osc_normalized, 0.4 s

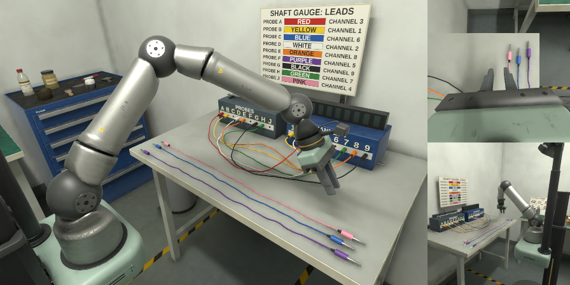R 518 -404 107, 5 -50 -87, -99 -10 0, 22. Base. Camera -68 -597 557, 60 64 -47, 70 -71 -7

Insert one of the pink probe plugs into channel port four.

[-0.171, -0.318, -0.175, 0.008, -0.002, -0.159, 0.60, 0.000, 0.000, 0.000]
